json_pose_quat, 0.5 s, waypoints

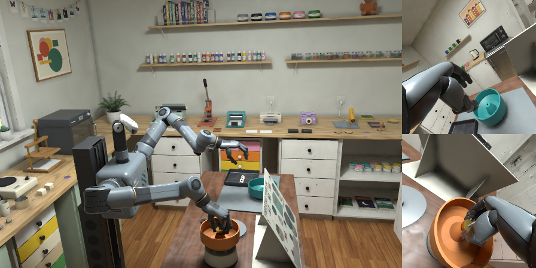R 551 -290 139, 0 0 -100, 99 -10 0, 23, tips 17 26 123, 25 65 125, 6 64 124, -13 42 57. L 616 187 249, 45 8 -89, -87 -18 -46, 44, tips 17 -17 123, 26 -77 124, 6 -77 125, -15 -78 121. Base. Camera 688 -1488 943, -15 94 -31, 99 15 -5
{"right": {"position": [0.551, -0.290, 0.139], "rotation": [0.001, 0.742, 0.671, 0.001], "gripper": 0.023, "thumb": [0.017, 0.026, 0.123], "index": [0.025, 0.065, 0.125], "middle": [0.006, 0.064, 0.124], "ring": [-0.013, 0.042, 0.057]}, "left": {"position": [0.616, 0.187, 0.249], "rotation": [0.179, -0.753, 0.615, -0.151], "gripper": 0.044, "thumb": [0.017, -0.017, 0.123], "index": [0.026, -0.077, 0.124], "middle": [0.006, -0.077, 0.125], "ring": [-0.015, -0.078, 0.121]}, "base": [0.000, 0.000, 0.000]}

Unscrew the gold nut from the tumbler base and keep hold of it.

{"right": {"position": [0.552, -0.290, 0.138], "rotation": [-0.001, 0.383, 0.924, -0.001], "gripper": 0.008, "thumb": [0.018, 0.042, 0.119], "index": [0.024, 0.056, 0.122], "middle": [0.006, 0.058, 0.122]}, "left": {"position": [0.617, 0.187, 0.248], "thumb": [0.017, -0.017, 0.124], "middle": [0.006, -0.078, 0.124], "ring": [-0.016, -0.078, 0.121]}}
